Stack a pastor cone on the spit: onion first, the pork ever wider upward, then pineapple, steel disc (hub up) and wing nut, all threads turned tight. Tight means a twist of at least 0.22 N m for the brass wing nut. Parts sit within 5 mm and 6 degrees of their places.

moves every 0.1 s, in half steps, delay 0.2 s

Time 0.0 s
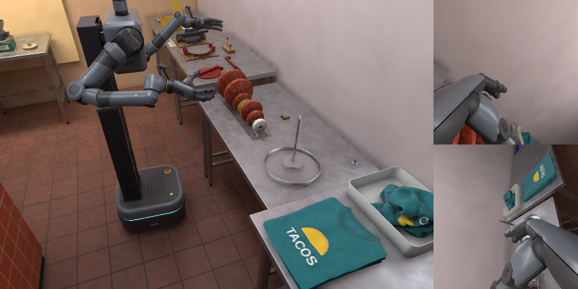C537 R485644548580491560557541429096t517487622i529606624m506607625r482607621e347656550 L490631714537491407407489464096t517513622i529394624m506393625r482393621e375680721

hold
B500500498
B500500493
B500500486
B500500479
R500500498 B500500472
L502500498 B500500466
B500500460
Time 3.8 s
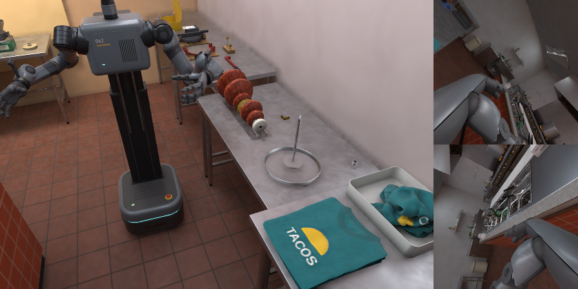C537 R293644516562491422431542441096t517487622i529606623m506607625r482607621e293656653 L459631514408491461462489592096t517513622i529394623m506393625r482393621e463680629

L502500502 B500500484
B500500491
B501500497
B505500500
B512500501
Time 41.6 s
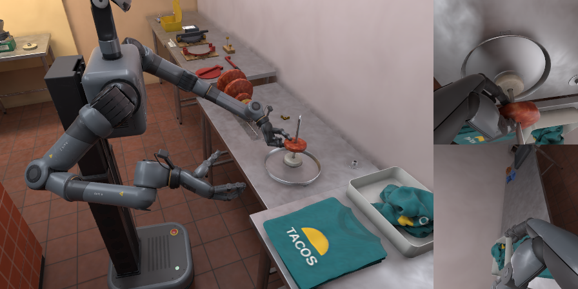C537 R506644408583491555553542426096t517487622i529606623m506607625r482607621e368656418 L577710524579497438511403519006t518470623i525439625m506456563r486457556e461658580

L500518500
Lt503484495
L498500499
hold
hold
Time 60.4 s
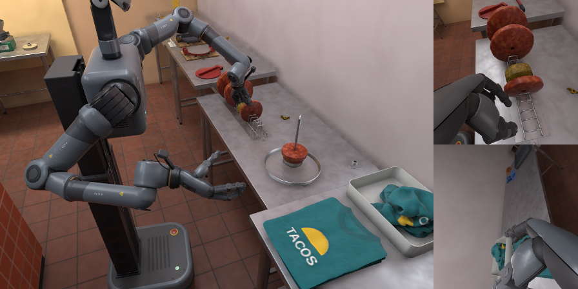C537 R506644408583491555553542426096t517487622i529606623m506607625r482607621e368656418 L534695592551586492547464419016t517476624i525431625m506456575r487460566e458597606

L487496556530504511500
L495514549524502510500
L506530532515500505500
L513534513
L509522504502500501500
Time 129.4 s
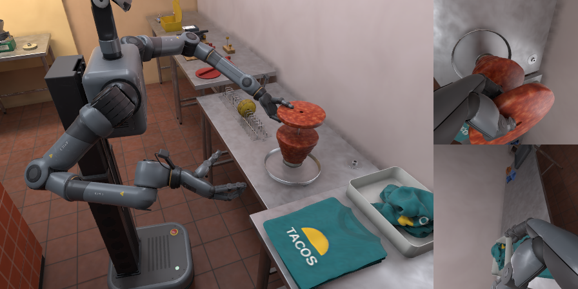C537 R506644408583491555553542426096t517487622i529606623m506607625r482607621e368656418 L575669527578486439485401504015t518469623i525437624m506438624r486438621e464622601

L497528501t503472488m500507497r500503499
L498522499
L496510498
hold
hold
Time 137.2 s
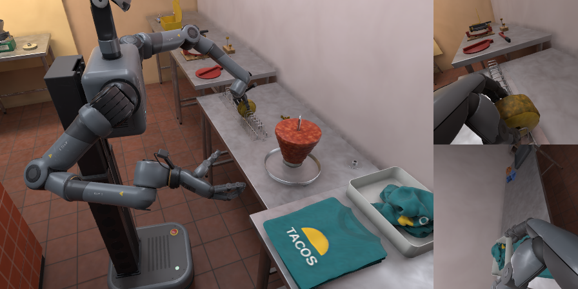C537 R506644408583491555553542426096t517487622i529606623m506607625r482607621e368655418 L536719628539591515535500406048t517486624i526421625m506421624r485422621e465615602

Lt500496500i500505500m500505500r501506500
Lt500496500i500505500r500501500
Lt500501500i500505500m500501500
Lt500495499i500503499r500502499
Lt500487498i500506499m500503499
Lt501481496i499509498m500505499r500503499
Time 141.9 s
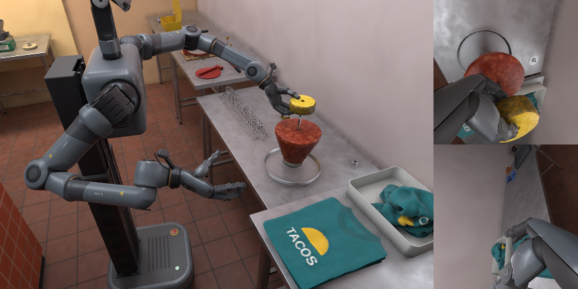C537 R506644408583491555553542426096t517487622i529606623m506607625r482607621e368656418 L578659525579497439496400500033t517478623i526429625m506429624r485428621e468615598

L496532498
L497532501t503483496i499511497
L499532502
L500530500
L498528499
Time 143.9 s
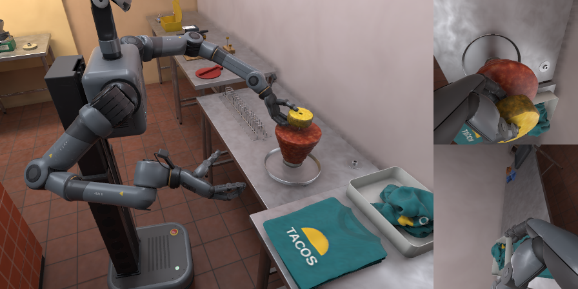C537 R506644409583491555553542426096t517487622i529606623m506607625r482607621e368656418 L578672524579506439505400496035t518480624i526427625m506428625r485428621e470619594

R499498502 L487504513516500522500t500505500i500495500m500495500r499494500e511464483
L486502515516500522500t499507500i501492500m500492500r499492500
L487500513518500522500t499505500i501493499m500492499
L486502511516500522500t499503500i500495499r500497500
L487502509513500518500m500498499
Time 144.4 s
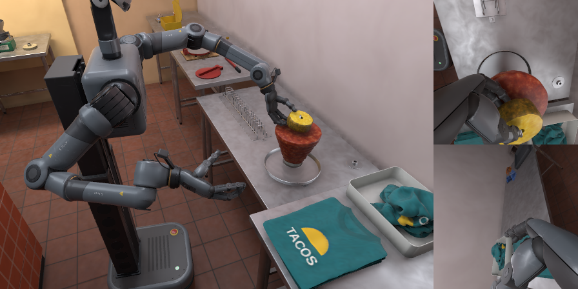C537 R506644409583491555553541426096t517487622i529606623m506607625r482607621e368655418 L575674527575531442525405480047t518484624i526421625m506421625r485422621e473609590

L487502509510500512500i500501500m500501500
L487502512m500503501
L487502513i500503501
L486500515
L478490518m500501500
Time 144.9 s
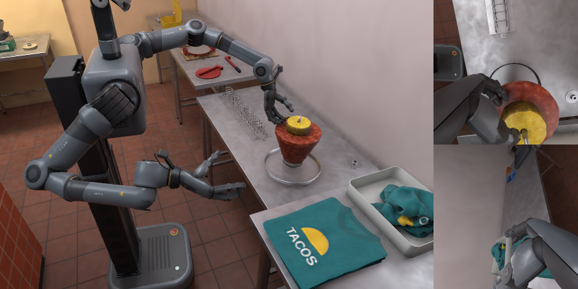C537 R506644408583491555553542426096t517487622i529606623m506607625r482607621e368655418 L571675530570547446537412471054t517488624i527418624m506417624r484418621e474605588

L471476521
L468468524
L467462526
L470452523
L478440518
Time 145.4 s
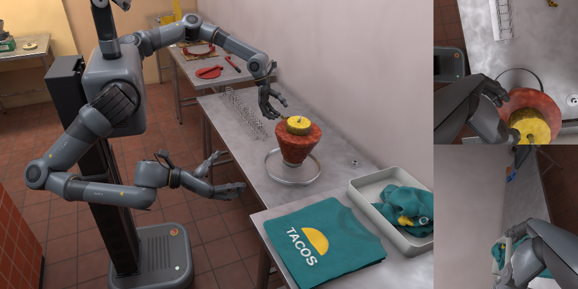C537 R506644408583491555553542426096t517487622i529606623m506607625r482607621e368655418 L565671535570547446537412471052t517488624i527419625m506419625r484418621e469601595

L485426512
L488416510
L489420508
L492430507
L495448506
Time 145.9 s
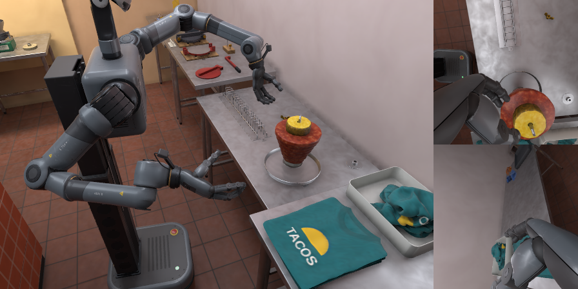C537 R506644409583491555553542426096t517487622i529606623m506607625r482607621e368655418 L559653540570547446537412471052t517488624i527419625m506419625r484418621e461592601

L496464503
L499482502
hold
hold
L500500500
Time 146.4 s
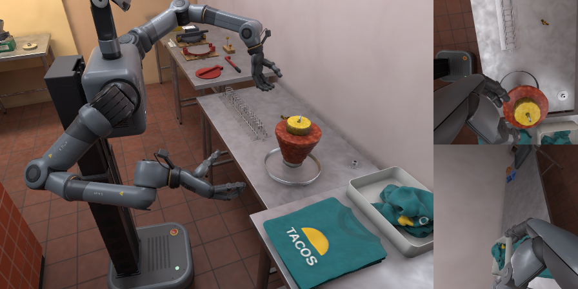C537 R506644409583491555553542426096t517487622i529606623m506607625r482607621e368655418 L557641541570547446537412471052t517488624i527419625m506419625r484418621e459587603

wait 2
B503500500
B512500499
B525500496
B538500494
B549500492
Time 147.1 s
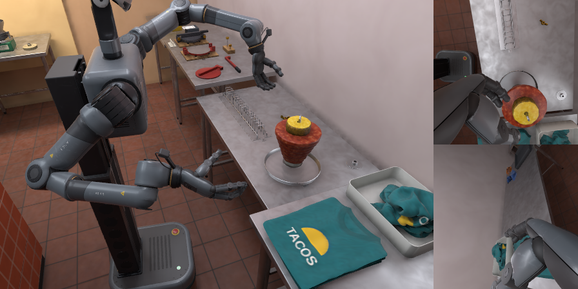C537 R507643409583491555554541426096t517487622i529606623m506607625r482607621e370655418 L559640542570547446536412471052t517488624i527419625m506419625r484418621e461587603

B557499491
B561499489
B562499490
B561500492
B557500493
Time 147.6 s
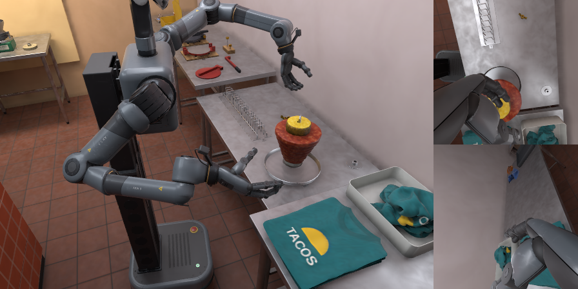C537 R535644410585491552551542424096t517487622i529606623m506607625r482607621e394655424 L591641541568547443536412470052t517488624i527419625m506419625r484418621e490587605

B549500493
B538500493
B527500495
B514500497
B504500495
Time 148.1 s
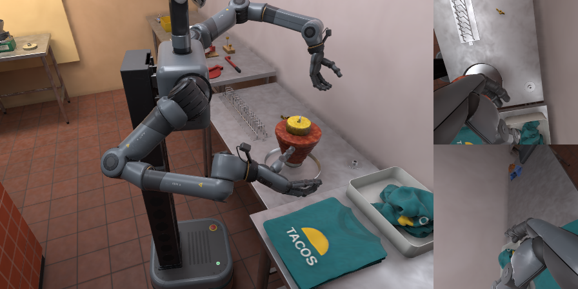C537 R560644411586492550549542423096t517487622i529606623m506607625r482607621e420655429 L619641541566547442536412469052t517488624i527419625m506419625r484418621e521587608

B500500485
B499500470
R499502497 L502500496 B499500454
L505502493 B500500442
R502502494 L503502492500502500500 B501500433
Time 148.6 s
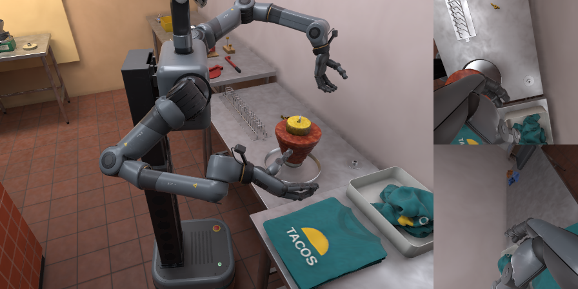C537 R554643406589491545544541420096t517487622i529606624m506607625r482607621e420655431 L621640531563547438533412467052t517488624i527419625m506419625r484418621e530587605

B500500429
L498498500 B500500427
R496498501 B500500429
B500500434
B500500441
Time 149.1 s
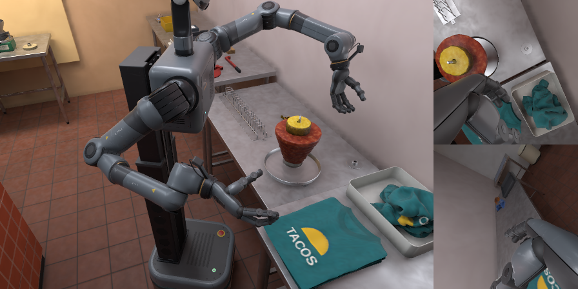C537 R525644384597491520522542412096t517487622i529606623m506607625r482607621e403655443 L623640488544547423523412459052t517488624i527419625m506419625r484418621e552588584

B500500453
R502500502 B500500467
L500500504 B500500482
R502498504 L501500506
R504498504 L503500508
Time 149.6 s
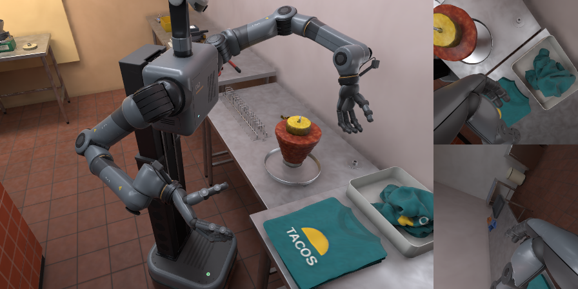C537 R502644373600491502506542409096t517487622i529606623m506607625r482607621e391655455 L617640458529547417515412456052t517488624i527419625m506419625r484418621e566587563

hold
L500500500
L498500498500498500500
hold
L500500500500500500500
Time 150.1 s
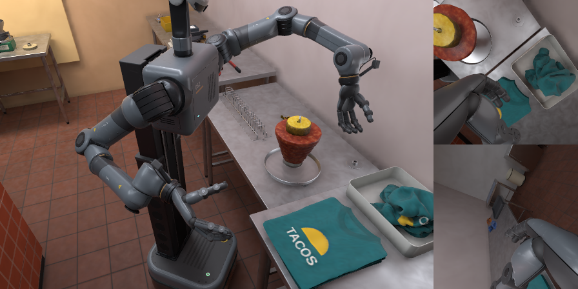C537 R502644374600491502506541409096t517487622i529606623m506607625r482607621e391655455 L617641458529547417515412456052t517488624i527419625m506419625r484418621e566588563

hold
hold
hold
Li500499500
Lt500505501i501493501m500508497r500505499
Lt500514501i502485501m500523483r502522490
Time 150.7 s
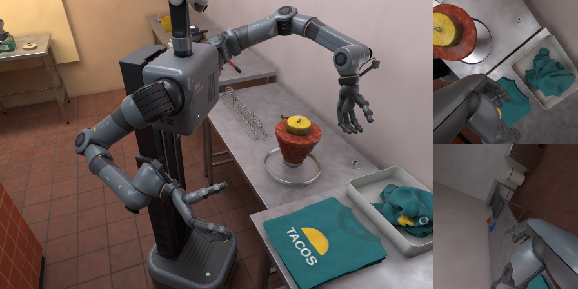C537 R502644374600491502506542409096t517487622i529606623m506607625r482607621e391655455 L617641458530547417516412456052t517488624i527419625m506419625r484418621e566587563

Lt500521499i502482500m500533466r503536472
Lt500520497i502482497m500528456r502534455
Lr501520457
hold
Li500498500m500501494
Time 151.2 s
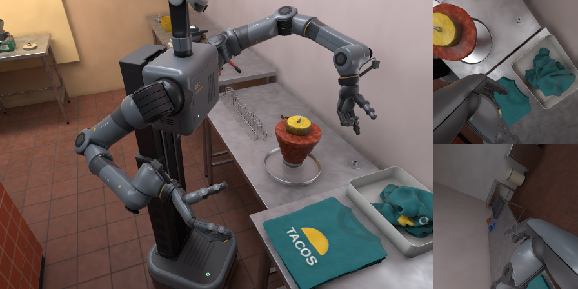C537 R502644374600491502506542409096t517487622i529606623m506607625r482607621e391655455 L617641458530547417516412456066t517509623i529398625m506454585r487457585e566587563

Lr500500496
hold
Lr500500499
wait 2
L512512521508508495500t500489502i499509501
L524526544515516488500t500483502i499514501
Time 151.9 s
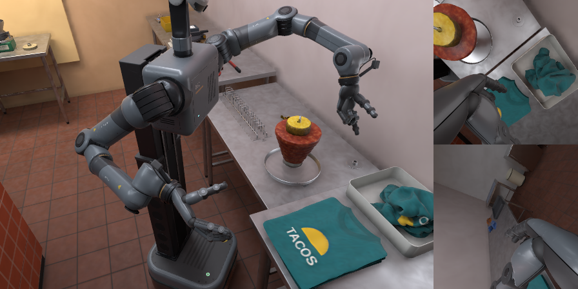C537 R502644374600491502506542409096t517487622i529606623m506607625r482607621e391655455 L617641458530547417515412456070t517513622i529395624m506456575r487460567e566587563

L534540563523522486500t500482502i499515501
L540548574526526483500t500486500i499512500
L544550582530528479500t500488500i499512500
L546550582530528479500t500488500i499512500
L544552580530528479500t500494500i499510500
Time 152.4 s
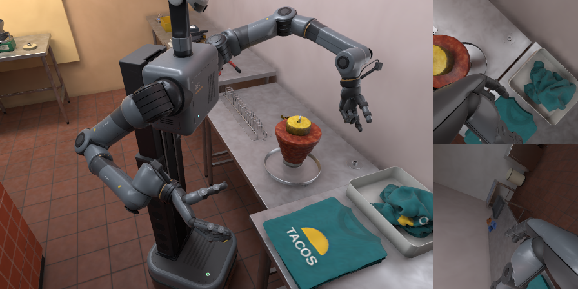C537 R502644374600491502506542409096t517487622i529606623m506607625r482607621e391655455 L623649471522557421499419442044t517494624i527411625m506456575r487460567e566589567

L542552580530528479500t500497500i499505500e495502515
L544552582532528479500i500503500
L544550582532528479500t500499500
L544552580530530479500t500502500
L544552580530528481500t500496499i499506499m500500499r500500499
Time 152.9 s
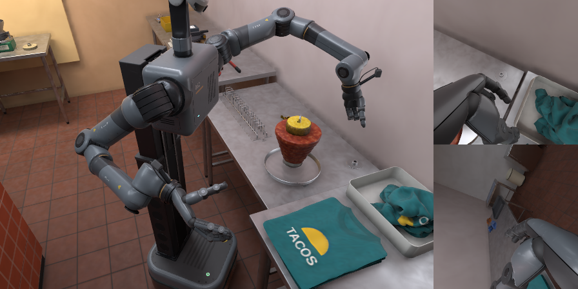C537 R502644374600491502506542409096t517487622i529606623m506607625r482607621e391656455 L635664494515574435466442426028t517485624i526424625m506456575r487460567e565591572

L542552580530528479500t500498500i500501500m500499500r500499500
L542554580530528479500t500494499i499505499m500500499r500500499
L540556576530528479500t500500501i500497500m500500501r500500501
L539562572528526481500t500501500
L534570557523522484500e509526491
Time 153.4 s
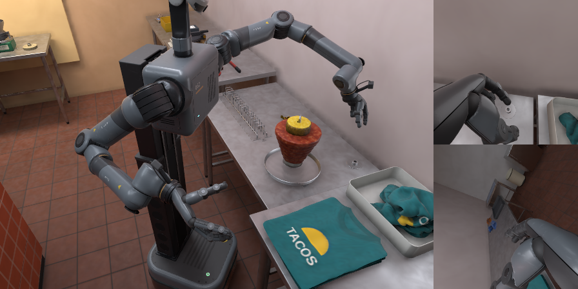C537 R502644374600491502506542409096t517487622i529606623m506607625r482607621e391656455 L648678516515587454437473428024t517482623i526427625m506456574r487459566e564595575

L526580542517516488500e514534481
L516584521509508493500e516542474
L509590507506504495500e515548468
L506590499e515554464
L503590494e512560461
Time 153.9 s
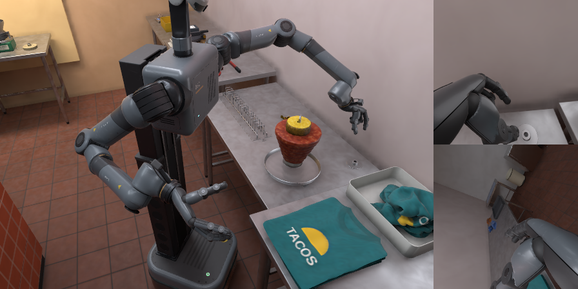C537 R502644374600491502506541409096t517487622i529606623m506607625r482607621e391655455 L656699531519593468422494438025t517483623i526425624m506456575r487460567e567604573

L501588494
L501582494
L504564496
L502546496
L500524498
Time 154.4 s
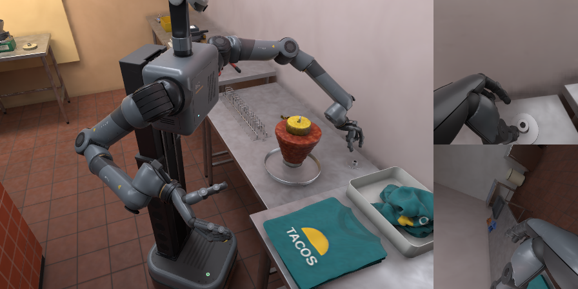C537 R502644374600491502506542409096t517487622i529606623m506607625r482607621e391655455 L657723530520593469422496438026t517483623i526425624m506456575r487460567e570620563

hold
hold
L502518498
L505536493
L507538489
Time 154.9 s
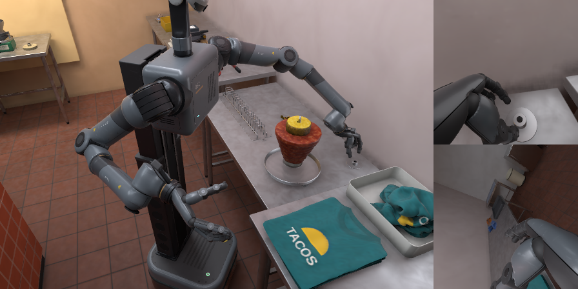C537 R502644374600491502506542409096t517487622i529606623m506607625r482607621e391655455 L657729529520593469422496438026t517483623i526425624m506456575r487460567e569626560

L507528491
L505522491
L503518494
L502512498
hold
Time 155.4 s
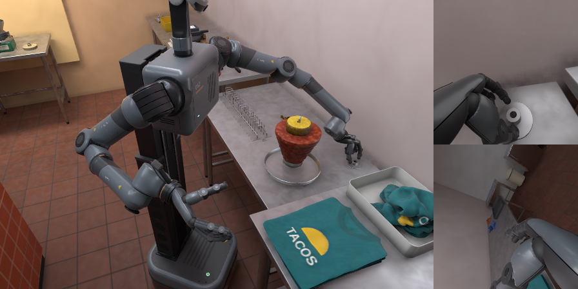C537 R502644374600491502506542409096t517487622i529606623m506607625r482607621e391655455 L659737527520593469422496438026t517483623i526425624m506456575r487460567e567636554

hold
L500500500
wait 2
Lt500495500i500504500
hold
Lt500495500
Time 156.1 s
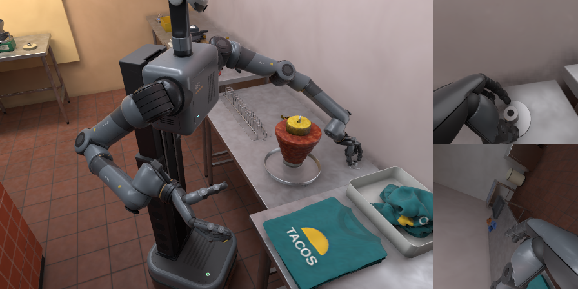C537 R502644374600491502506542409096t517487622i529606623m506607625r482607621e391655455 L659739526520593469422496438026t517483623i526425624m506456575r487460567e567638552

Lt500496500i500503500
Lt500497500i500503500
Lt500497500i500503500
Lt500497500i500503500
Lt500496500i500503500
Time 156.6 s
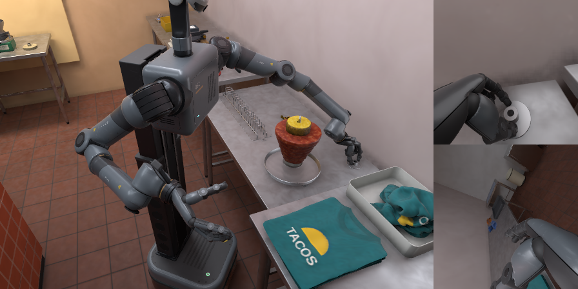C537 R502644374600491502506542409096t517487622i529606623m506607625r482607621e391655455 L659739526520593469422496438016t517476623i526431624m506456575r487460567e567638552

Li500503500
Lt500501500i500504500
Lt501496499i500504499m500500499r500500499
Lt501490497i499509497m500500497r500500497
Lt501483496i499513496
Lt501485496m500500497r500500497
L500488500t502485496i499513496m500500497r500500497
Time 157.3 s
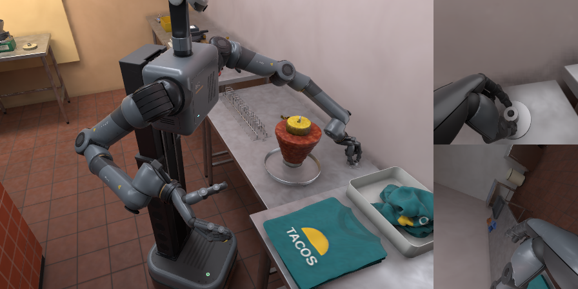C537 R502644374600491502506542409096t517487622i529606623m506607625r482607621e391655455 L659739526520593469422496438012t517474623i525434624m506456574r487460566e567638552

L500470500i499514496m500500497r500500497
L500454500m500500497r500500497
L500444500t504487497m500500497r500500497
L500430500
L500414500m500500497r500499497
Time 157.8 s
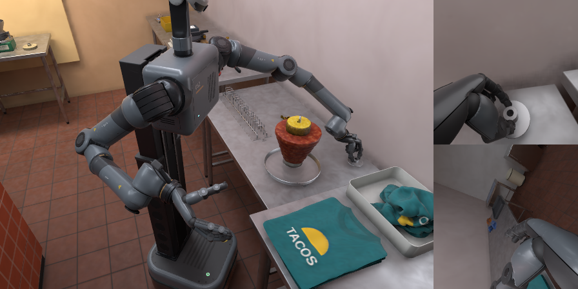C537 R502644374600491502506542409096t517487622i529606623m506607625r482607621e391655455 L659734527520593469422496438010t515472623i525434625m506456569r487460561e568632555

L498400500
L498392498500502500500m500500497
L492392499500506500500r500499499
L484392500500512502500
L474394499500518502500m500499499r500499499e473426555
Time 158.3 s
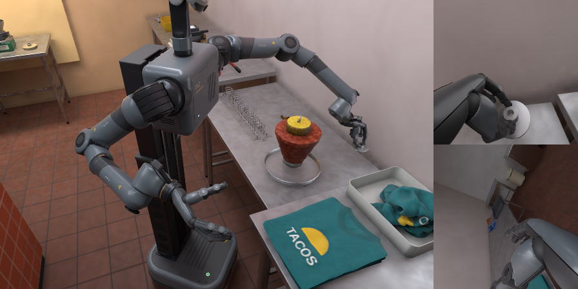C537 R502644374600491502506542409096t517487622i529606623m506607625r482607621e391655455 L659710527521593469421497438010t516472623i525435625m506456565r487459558e570613565

L462398498500526500500
L447404497500536500500
L436412498500544502500
L429420497498548502500
L425424497498552500500
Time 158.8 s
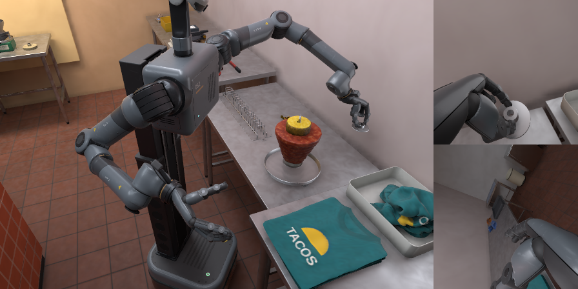C537 R502644373600491502506542409096t517487622i529606623m506607625r482607621e391655455 L650683526514593466411497455011t516472623i525435625m506455564r486458557e561595581

L421430496500554500500t505486496
L419434494500552502500
L419446492498544502500
L421464492498534500500
L421482492498524500500
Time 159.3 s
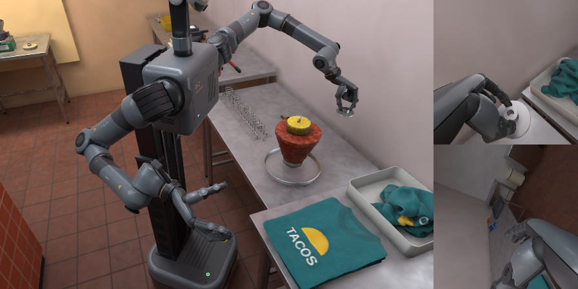C537 R502644374600491502506541409096t517487622i529606623m506607625r482607621e391655455 L629663525497593464400496500011t517472623i525434625m506455564r486458557e544590600

L423494490500518502500
L425502489500512502500
L425508489500510502500
L433508491498508500500
L447506493498506500500
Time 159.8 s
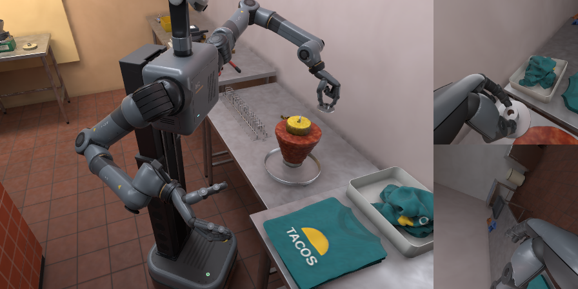C537 R502644374600491502506541409096t517487622i529606623m506607625r482607621e391655455 L607658523489593465402496521011t517472623i525434625m506455564r486458557e532590609

L467504495500504502500
L486502497
hold
hold
hold
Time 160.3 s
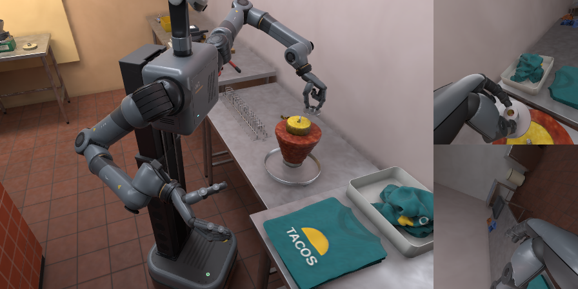C537 R502644374600491502506541409096t517487622i529606623m506607625r482607621e391655455 L595660521487593465403496525011t517472623i525434625m506455564r486458557e526590612

hold
L476502500498500498500
L454506499498500496500
L452506499
L464504500e475508511
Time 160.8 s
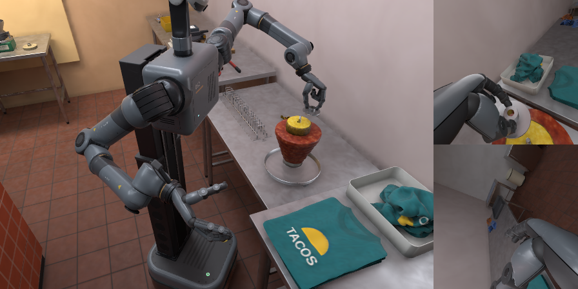C537 R502644374600491502506542409096t517487622i529606623m506607625r482607621e391655455 L593660521487593464403496525011t517472623i525434625m506455564r486458557e524590613

L476506500498500500500
L486510499
L494514499
L498518500
L498520500
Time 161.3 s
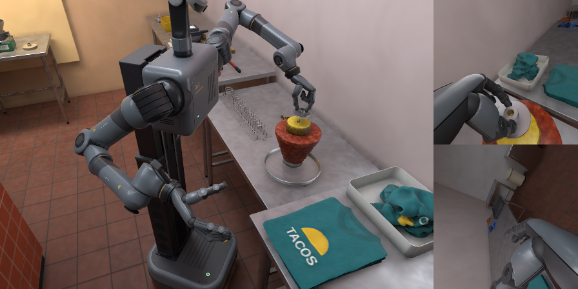C537 R502644374600491502506542409096t517487622i529606623m506607625r482607621e391656455 L584663521489592463403498525011t517472623i525434625m506455564r486458557e518592615

L500522500
L500528500
L500532500
L500526500t503486497
L500518500
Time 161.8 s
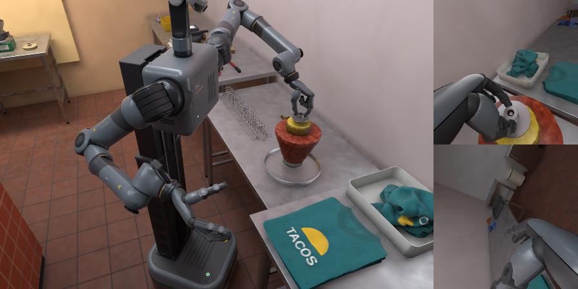C537 R502644374600491502506542409096t517487622i529606623m506607625r482607621e391656455 L584669521488592463403498525011t517472623i525434625m506455564r486458557e521592614

L498508500
hold
hold
L500500500
Lt502490497i499511496
